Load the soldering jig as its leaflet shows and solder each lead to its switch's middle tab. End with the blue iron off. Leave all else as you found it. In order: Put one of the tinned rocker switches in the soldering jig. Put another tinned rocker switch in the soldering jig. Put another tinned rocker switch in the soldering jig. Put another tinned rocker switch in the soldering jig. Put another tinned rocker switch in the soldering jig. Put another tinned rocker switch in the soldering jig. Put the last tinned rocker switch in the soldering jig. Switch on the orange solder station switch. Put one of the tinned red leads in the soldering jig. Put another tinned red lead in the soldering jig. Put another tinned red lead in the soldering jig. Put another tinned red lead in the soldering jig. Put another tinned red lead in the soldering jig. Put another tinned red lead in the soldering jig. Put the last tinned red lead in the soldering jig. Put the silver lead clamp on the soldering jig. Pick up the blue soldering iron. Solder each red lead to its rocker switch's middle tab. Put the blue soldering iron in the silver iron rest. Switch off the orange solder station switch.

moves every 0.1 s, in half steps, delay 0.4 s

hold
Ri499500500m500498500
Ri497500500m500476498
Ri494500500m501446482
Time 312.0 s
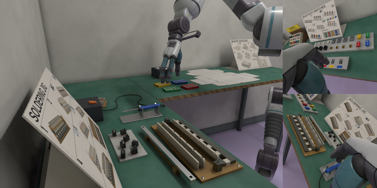C518 R538547471499600499447499415119t521486652i530630654m506630655e603417561 L613531335500600500552500585119t522514652i530370654m506370654e734502320

Ri493500499m502433454
Rm502451448
Rm502479463
hold
Rm501498492
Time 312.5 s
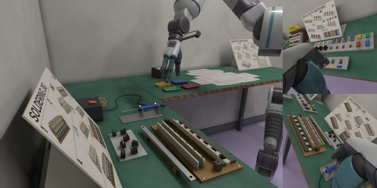C518 R538547471499600499447499415102t521486652i525629653m506589645e603417561 L613531335500600500552500585119t522514652i530370654m506370654e734502320

Ri499499500m500500494
R494494491t500503501i499496500
R482484475t500507501i500493500e489488476
R482484473t500510501i500493499e488488472
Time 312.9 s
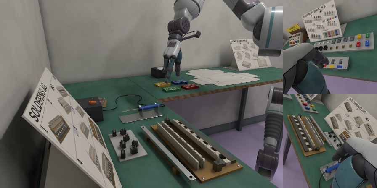C518 R538547471499600499447499415083t521486652i522625654m508555598e603417561 L613531335500600500552500585119t522514652i530370654m506370654e734502320

Rt500511501i500493499
Rt500510500i500493499
Rt500510500i500492500
Rt500511500i500490500
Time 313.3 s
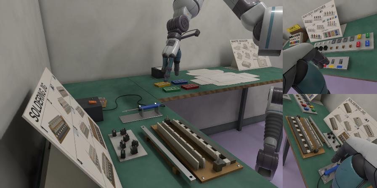C518 R536544468499600499447499415074t522491653i521617656m508555593e602416558 L613530335500600500552500585119t522514652i530370654m506370654e734502320

Rt500511500i500489500
Rt500511500i500489500
Rt500510500i500489500
Rt500510500i501489500
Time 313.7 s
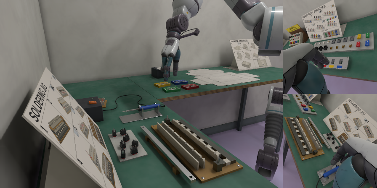C518 R535544468499600499447499415056t522504653i522608655m508555593e601415557 L613530335500600500552500585119t522514652i530370654m506370654e733502320

Rt500509500i501489500
Rt500510500i501489500
Rt500510500i500495500
R497500497498500500500t500510500i501495500
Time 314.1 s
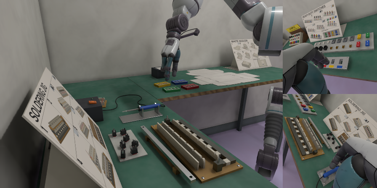C518 R535544467499600499447499415034t522519653i522592655m508555593e601415557 L613531335500600500552500585119t522514652i530370654m506370654e734502320

R494498489494500501500t500501499i500497499
R488494482491500504500t501510497i502486497m500500497
R481492477485500507500t500502500i500499500m500499500e488522519
R475488471481500508500t500502501m500500501e485532528
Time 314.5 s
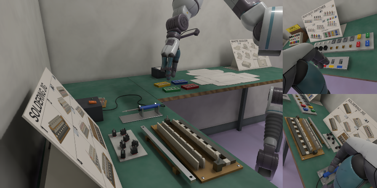C518 R535544467499600499447499415019t521529654i523583655m508555593e601415557 L613531335500600500552500585119t522514652i530370654m506370654e734502320

R470486465479502509500t499500501e481542535
R463484463476502511500t500507498i501492498m500500499e477550538
R457480460474504514500t500501500i500501500m500499500
R448480460473508516500m500499500
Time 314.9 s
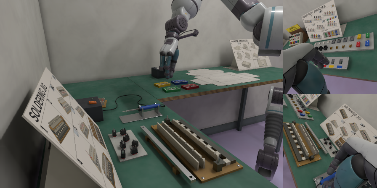C518 R532543463496599491447490416009t522536652i524576654m508554592e599419559 L613530335500600500552500585119t522514652i530370654m506370654e734502320

R444480459473510516500m500500501e464576540
R440480460475512518500e461582539
R439482462477514517500e460586533
R440486466481518514500e459590527
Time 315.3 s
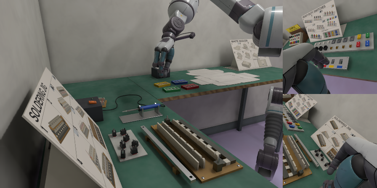C518 R523538454487596474447471420007t522538652i524576654m508554593e595428567 L613530335500600500552500585119t522514652i530370654m506370654e734502320

R440492466484520512500e455594520
R442498467490520510500e451596510
R446506467495520507500e449596503
R454516465498518502500e449594492
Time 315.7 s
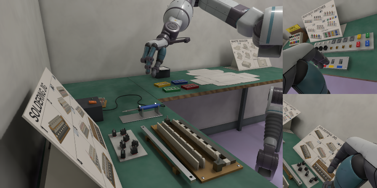C518 R509534446473588460444452432011t522536653i524580654m509554593e587445574 L613531335500600500552500585119t522514652i530370654m506370654e734502320

R465524462503516497500e450592484
R475530460509516494500e450586476
R487534460512512491500e450582466
R497540458516508486500e453572463
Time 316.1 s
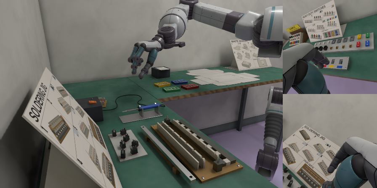C518 R497534439463584460438445444011t522536653i524580654m509554593e577464576 L613530335500600500552500585119t522514652i530370654m506370654e734501320

R509542457519504484500e456562458
R521544457521500481500e457560452
R530538457522496479500e461550453
R539534461522492479500e465538452
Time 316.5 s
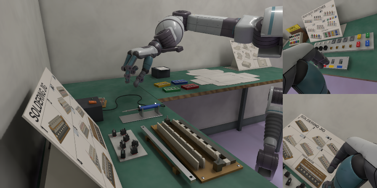C518 R492541431465588469430453447011t522536653i524580654m509554593e566483571 L613530335500600500552500585119t522514652i530370654m506370654e734502320

R544536466522490479500e470534455
R542524467519488482500e475528458
R541520471517486484500
R538514476514488487500
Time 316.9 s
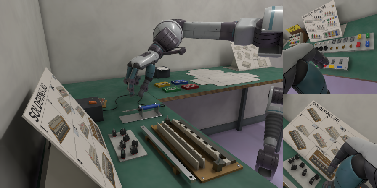C518 R498551423479596483425473440011t522536653i523580654m509554593e557495562 L613530335500600500552500585119t522514652i530370654m506370654e734501320

R533508481512490487500
R524504487508492490500
R517504492505494495500
R507502496
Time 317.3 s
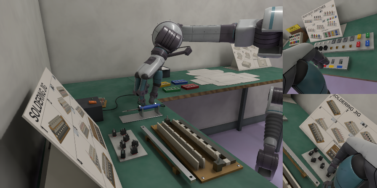C518 R507556416493600495429491431011t522536653i523580654m509554593e551501553 L613531335500600500552500585119t522514652i530370654m506370654e733502320

hold
hold
hold
R487504497
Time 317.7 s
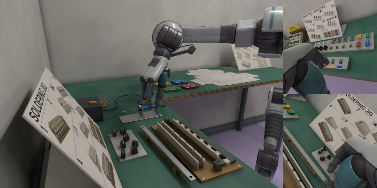C518 R512557414499600500432499427011t522536653i523580654m509554593e549503548 L613531335500600500552500585119t522514652i530370654m506370654e733502320

R473508489
R453516481
R435522473
R422526470e480514455
R418528468500500500500e481514449
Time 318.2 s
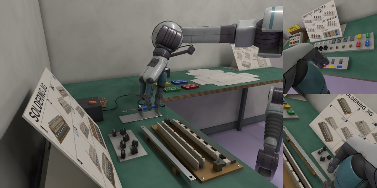C518 R511558413499600500432499427011t522536653i523580654m509554593e548504547 L613530335500600500552500585119t522514652i530370654m506370654e733502320

R420526470e484518452
R433532475
R458532484500500502500
R482526492
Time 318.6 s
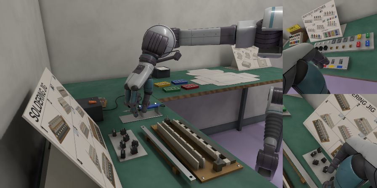C518 R497562408500600500432500427011t522536653i523580654m509554593e545507540 L613531335500600500552500585119t522514652i530370654m506370654e733502320

R496514499
hold
hold
hold
